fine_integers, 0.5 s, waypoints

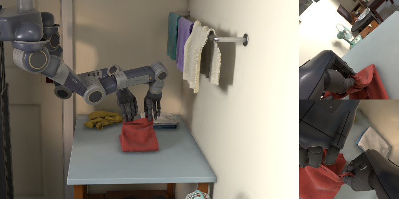R 552 71 125, 3 -25 -97, -12 96 -26, 0, tips 16 42 124, 25 54 127, 5 52 126, -13 47 121, -28 49 109. L 445 55 127, 21 -23 -95, -12 96 -26, 0, tips 13 -39 124, 22 -51 126, 4 -51 127, -12 -47 122, -28 -49 109. Base. Camera 312 -1672 740, 13 95 -29, 99 -12 5
55198,7063,12534,-1929,30972,-4040,0,1608,4166,12441,2456,5408,12660,498,5174,12569,-1274,4670,12139,-2767,4880,10948,44517,5537,12702,-2170,29197,-3665,0,1325,-3940,12431,2200,-5144,12601,366,-5126,12660,-1217,-4733,12169,-2791,-4882,10921,0,0,0

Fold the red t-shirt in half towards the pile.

54914,10183,7287,-1880,30786,-5012,0,1942,7397,10758,1927,3425,11724,447,4221,12061,-1274,4663,12140,-2735,4916,10941,44141,8572,7427,-2141,29057,-4581,0,1904,-7280,10744,1884,-3122,11655,471,-3968,12043,-1209,-4776,12194,-2778,-4956,10920,-15,9,-2
